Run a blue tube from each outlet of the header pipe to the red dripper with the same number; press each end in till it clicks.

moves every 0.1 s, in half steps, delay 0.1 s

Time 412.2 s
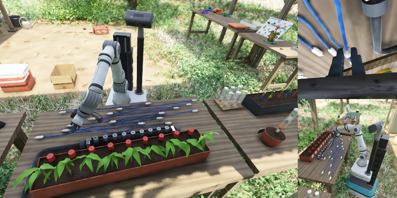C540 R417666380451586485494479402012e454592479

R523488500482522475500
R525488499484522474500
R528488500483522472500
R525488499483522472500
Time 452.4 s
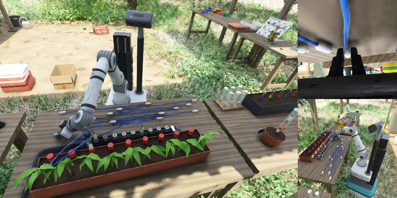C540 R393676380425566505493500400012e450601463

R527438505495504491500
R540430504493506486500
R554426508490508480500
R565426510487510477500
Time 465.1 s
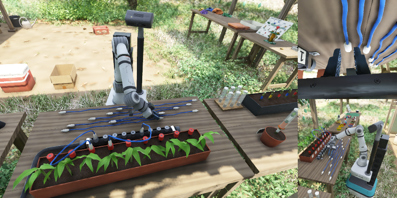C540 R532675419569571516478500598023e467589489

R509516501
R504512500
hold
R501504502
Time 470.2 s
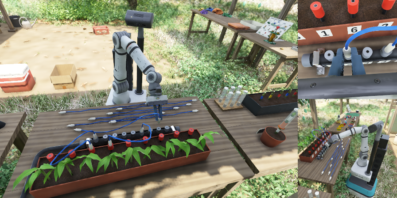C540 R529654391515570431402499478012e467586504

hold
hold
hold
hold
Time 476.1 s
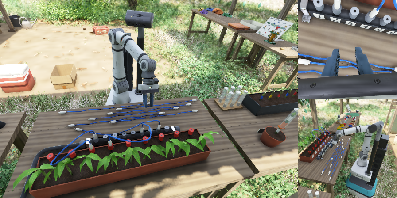C540 R510649414503590457416479450028e457585517

R408496487525482527500
R408496487523482528500
R408494487520482527500
R408496487520482527500
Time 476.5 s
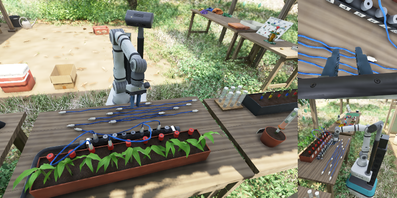C540 R490648411491596473428474435028e459585513

R409500485522482526495
R410506480522482526500
R412512475523482528500
R413516472521482528500
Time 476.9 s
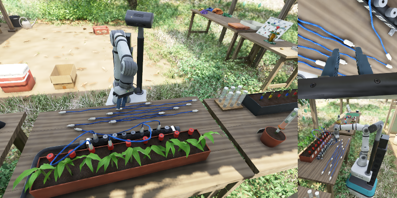C540 R470649408476596486443475422028e461586505

R414522470520482527500
R416524469520480527500
R418524468522480526500
R417522467522482526500
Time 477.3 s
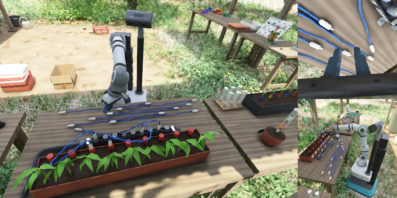C540 R452654401459591497460479411023e461588493

R417522467520482527500
R420524468520482527500
R423524471520482525500
R435532475519482523500
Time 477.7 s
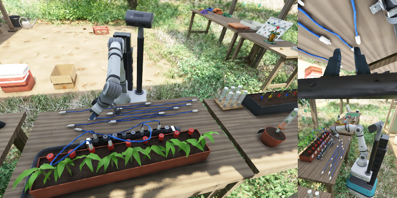C540 R434659395443582505476489404023e460591482

R453540481516484520500
R470544488513488517500
R483542494509492514500
R495534498505494509500
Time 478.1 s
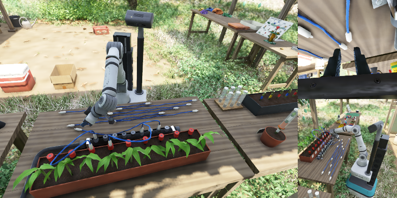C540 R425667391432573507487498401023e460594475

R499524498504496505500
hold
R500504500
hold
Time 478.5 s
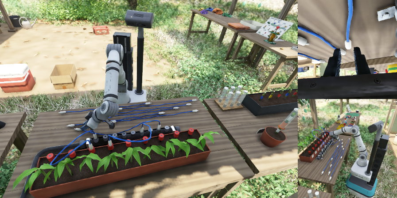C540 R424672391429570508490500401023e461595473

hold
R490504502
R477510502500502500500
R468518501499504498500
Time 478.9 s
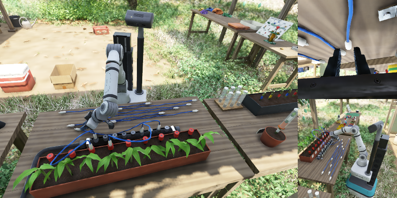C540 R423673391429570508489500401023e460595473

R467522502
R474522503498502501500
R485520501
R494518500
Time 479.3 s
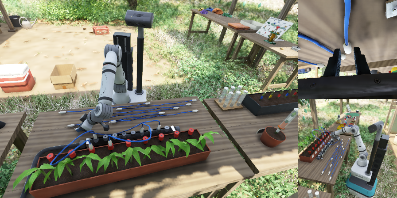C540 R417678391430571509487499401023e458596471

R496512501
R498504501
R498502501
R498502501502500499477
hold
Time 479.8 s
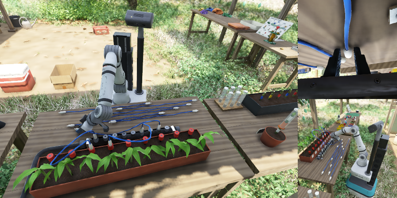C540 R416679391430571509487499401023e458596470

R498502501500500500500
hold
hold
hold
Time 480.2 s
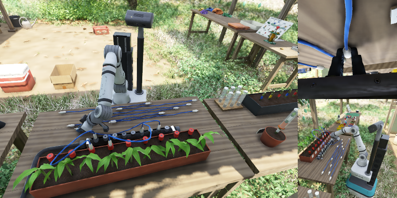C540 R416679392430571509487500401013e458596470

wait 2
R499494498
R499484498
R504466500497500499500
R513452501496502495500
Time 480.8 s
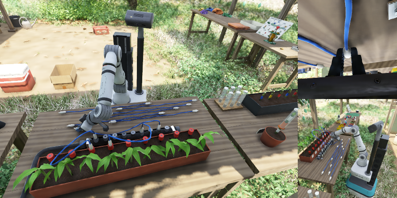C540 R416676391430571508487499401013e458595472

R529440502497504491500
R541430502493506486500
R556426503489508483500
R567422503488510479500
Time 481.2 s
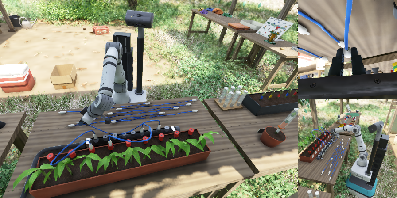C540 R425661392438578507483495402013e459592479

R573424503487510475500
R577424501486510473500
R580424502485512471500
R581424500485512471500
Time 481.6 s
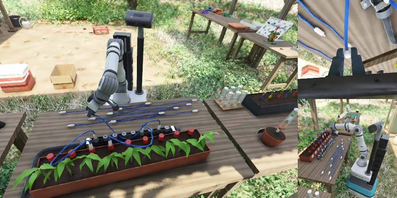C540 R442644392454589502473489404013e461591484

R579422501486512473500
R579424501486510473500
R579424501484510474500
R580424498484512474500
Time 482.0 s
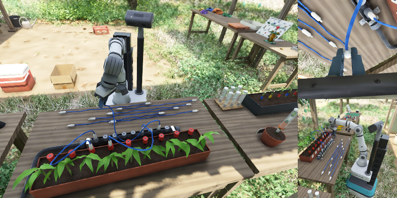C540 R457630392470595496464485408013e462590485

R584430490485512471500
R587438481485512471500
R590446473483512472500
R594454465483512472500
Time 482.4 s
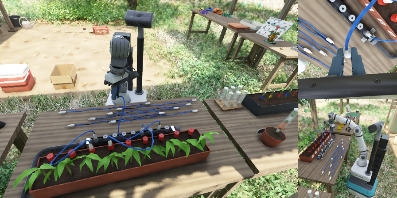C540 R476615389489598486452483414013e464591483

R595460456483512470500
R595466452483512470500
R595472452483512470500
R594476455483510470500
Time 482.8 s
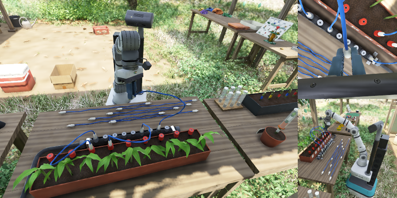C540 R499606379510596473440484422013e471596472

R584482456483510470500
R571490455483512470500
R549506454483512470500
R527524458483512472500
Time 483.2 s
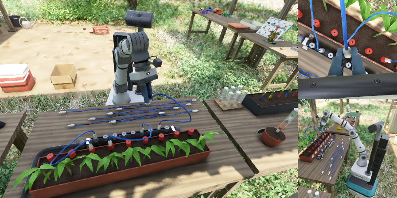C540 R515604369527587460430489429013e473597470

R501550468483510472500
R481574477484510474500
R470588483487510477500
R472590487489508483500
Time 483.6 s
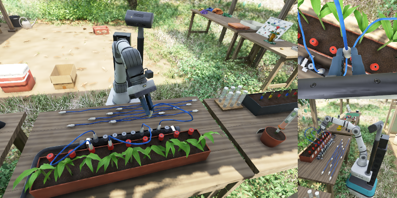C540 R514615364539577449424495435013e468593480

R480586486491506488500
R487576488495504491500
R496562489496502495500
R500546489497502497500
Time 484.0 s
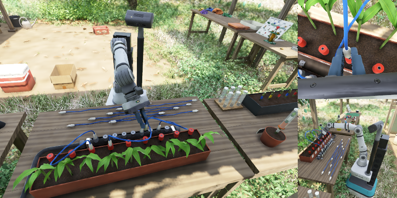C540 R510634360543570443421499438013e465590485

R504530492
R502520495
R502510499
hold
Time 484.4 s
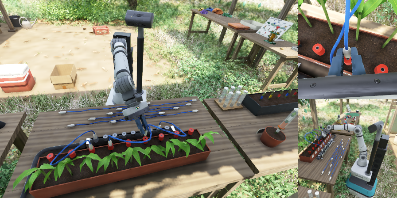C540 R511639359544569442421499439013e465591484

hold
hold
hold
hold
R500504500
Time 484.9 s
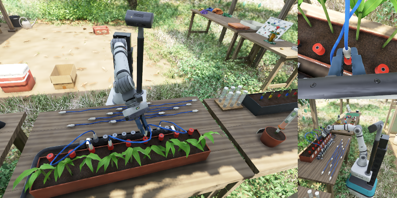C540 R511639359543569443421499439013e465591484

R500510500
R500516500
R500516500
R500514500
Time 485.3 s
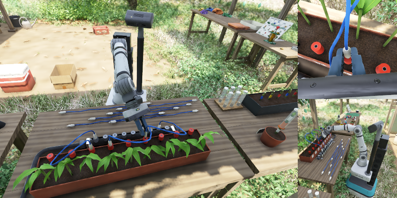C540 R511642359543569443421499439013e465591484

R500512500502500499500
R500510500
R500506500501500502500
R500506500
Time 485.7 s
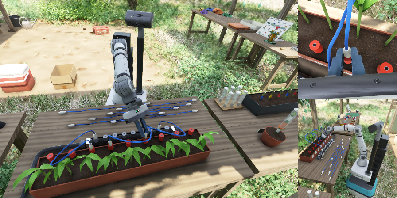C540 R511644359544570443421499439013e465591483

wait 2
R500504500
R500506500
R500514500503500501500
R501524497
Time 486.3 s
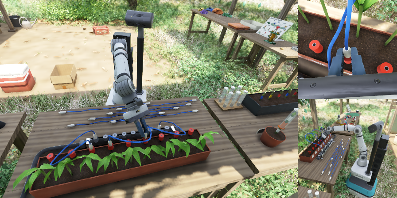C540 R511644359543569443421499439013e465591483

R502536495505500502500
R502544495506500504500
R504546494
R504540494
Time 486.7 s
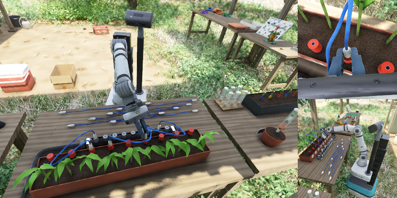C540 R511646359543569442421499439013e465591483

R504540494508498505500
R502538495
R502528495506500504500
R501518497503500503500
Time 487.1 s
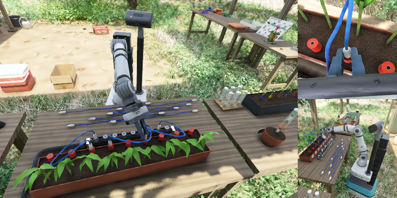C540 R511646359544569443421499439013e465591483

R499506498503500501500
R500496500500500500500
hold
R498494501
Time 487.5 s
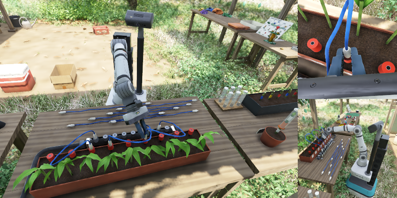C540 R511646359544569443421499439013e465591483

R498494501500500500500
hold
R498494501500500500515
hold
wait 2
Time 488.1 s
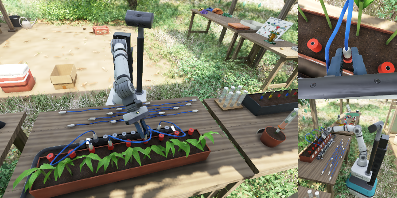C540 R511646359544570443421499439020e465591483

hold
hold
R498496505
R492486512
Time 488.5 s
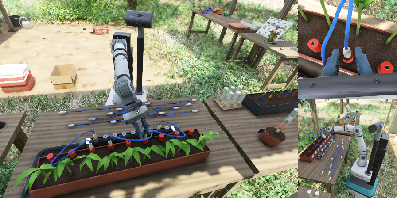C540 R511645359544570443421499439028e465591483

R485476523501498504500
R479472531503496509500
R478466538504492516500
R477464542506488521500
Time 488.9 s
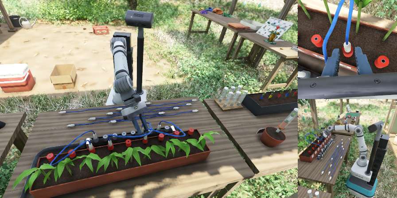C540 R507640364542572445422497437028e464589489

R478466544507484525500
R478470544510482528500
R480470544511482530500
R479472542510484533500
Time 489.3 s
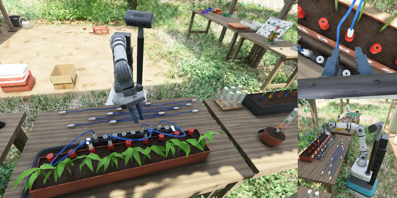C540 R502633374533583454432487427028e463588493

R477478542510484533500
R477486541511482530495
R476498539511482530500
R473512536509482531500
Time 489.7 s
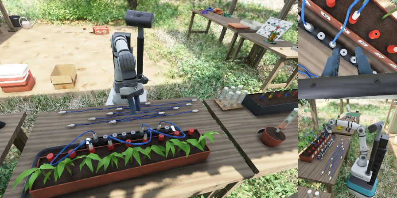C540 R497629383518592464447478418023e464588494

R472526534510482533500
R471534532512482532500
R471540530511484530500
R471540530509484531500
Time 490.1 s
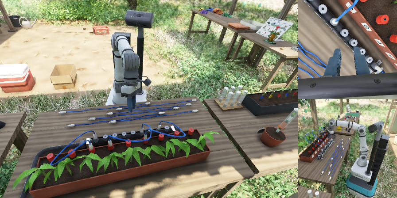C540 R492634390502596472462474411023e464588495

R471540532509482531500
R471538530511482530500
R469538531512482532500
R471538530510482533500
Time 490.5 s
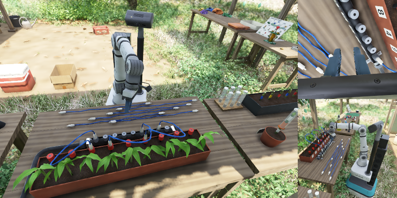C540 R486642396484596478480475405023e464587498

R471536530509482531500
R470536528509484531500
R470538528509484531500
R471536530509482531500
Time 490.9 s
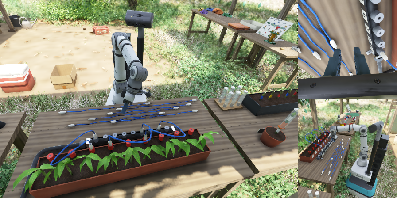C540 R478652403462590481501480402023e465587501

R470536528511482530500
R473538525511484530500
R478544521509484529500
R483546517508484527500
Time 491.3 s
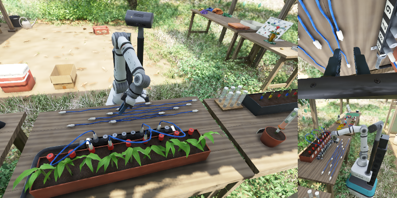C540 R472660409445581481517489402023e465587501

R490548508509486524500
R494544502507490519500
R496534501505494513500
R498522501503496508500
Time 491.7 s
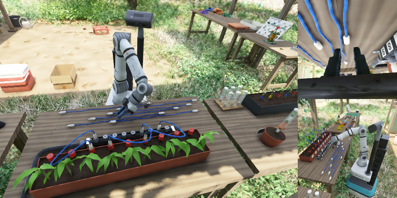C540 R470670411434572480528498404023e468588497

R500512500501498504500
R500502500
hold
hold
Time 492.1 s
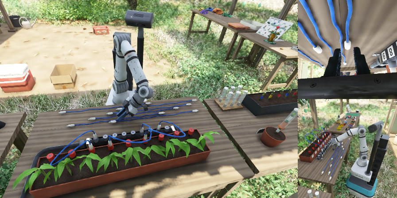C540 R470672411432571480529500404023e469588496

R490504497500502500500
R480510492500504500500
R470518488500506500500
R467520487498508501500
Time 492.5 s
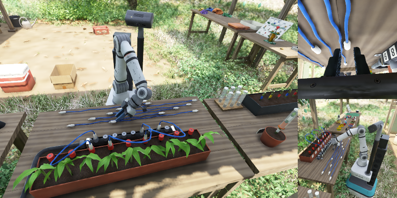C540 R467673410432571481527500404023e469588495

R474518488
R484512491500502500500
R495508491
R500506489
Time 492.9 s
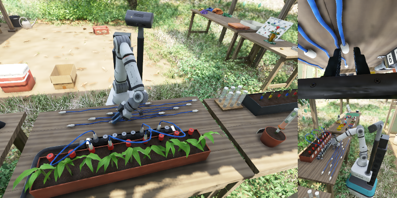C540 R462677407431570483524500403023e469589491

R503506490
R502506493
R500508496
R499508498
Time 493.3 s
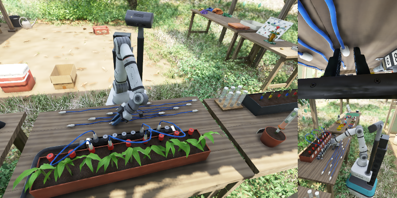C540 R462679406431570483524500403023e470590489

hold
hold
R500504500500500500477
hold
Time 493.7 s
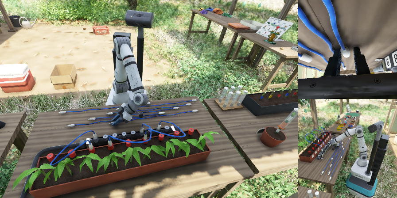C540 R462679406431570483524500403023e470590489

hold
R501504497499500498500
hold
hold
